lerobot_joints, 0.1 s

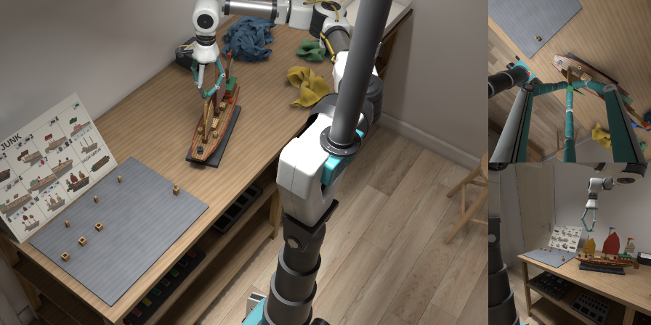R joints 79 52 -78 88 -94 93 -77, 547 -246 297, -2 5 -100, 37 -93 -6, 11, tips 0 -10 199, 11 6 199, -11 6 199. Torso joints 523. Base. Camera -314 790 1524, 36 -54 -76, -80 -60 5
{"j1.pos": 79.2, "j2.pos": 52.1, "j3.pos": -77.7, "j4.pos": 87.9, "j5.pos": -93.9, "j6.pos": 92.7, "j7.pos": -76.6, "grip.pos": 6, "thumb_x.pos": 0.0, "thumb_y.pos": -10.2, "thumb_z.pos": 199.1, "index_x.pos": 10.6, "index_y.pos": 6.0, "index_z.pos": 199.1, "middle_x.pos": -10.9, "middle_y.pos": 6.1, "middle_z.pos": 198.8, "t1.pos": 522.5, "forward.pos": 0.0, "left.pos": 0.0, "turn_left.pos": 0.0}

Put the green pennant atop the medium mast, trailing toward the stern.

{"j1.pos": 78.5, "j2.pos": 53.6, "j3.pos": -77.4, "j4.pos": 89.7, "j5.pos": -93.6, "j6.pos": 91.0, "j7.pos": -76.5, "grip.pos": 0, "thumb_x.pos": 0.0, "thumb_y.pos": -8.1, "thumb_z.pos": 198.5, "index_x.pos": 2.9, "index_y.pos": 3.7, "index_z.pos": 196.3, "middle_x.pos": -3.2, "middle_y.pos": 4.0, "middle_z.pos": 196.2, "t1.pos": 522.4, "forward.pos": 0.0, "left.pos": 0.0, "turn_left.pos": 0.0}
